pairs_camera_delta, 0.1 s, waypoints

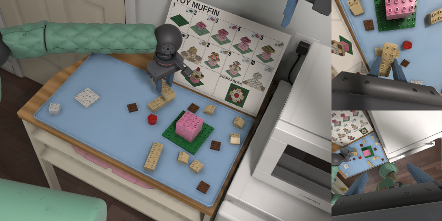R 291 -150 759, -5 61 79, 79 52 -34, 110. L -7 -81 1288, -5 60 80, -82 43 -38, 31. Camera 1079, 5 -60 -79

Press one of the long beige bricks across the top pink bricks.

R: position x=+0 y=+0 z=+0 rotation rx=+0.0 ry=-0.2 rz=-0.2 | L: position x=+68 y=+47 z=-32 rotation rx=+0.4 ry=-7.0 rz=-9.8 grip=-12
